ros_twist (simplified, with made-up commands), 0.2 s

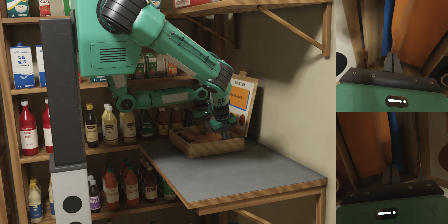R 588 205 47, 26 26 -93, 97 -2 26, 3. L 590 415 48, 27 10 -96, -96 1 -27, 3. Base. Camera -136 -1426 560, 26 94 -20, 96 -28 -5

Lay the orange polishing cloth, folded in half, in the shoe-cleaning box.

right_twist: {linear: {x: 0.068, y: 0.001, z: -0.056}, angular: {x: -0.01, y: 0.03, z: 0.00}}
right_gripper: {position: 0.009}
left_twist: {linear: {x: 0.072, y: 0.001, z: -0.052}, angular: {x: 0.00, y: 0.00, z: 0.00}}
left_gripper: {position: 0.018}
cmd_vel: {linear: {x: 0.000, y: 0.000}, angular: {z: 0.00}}
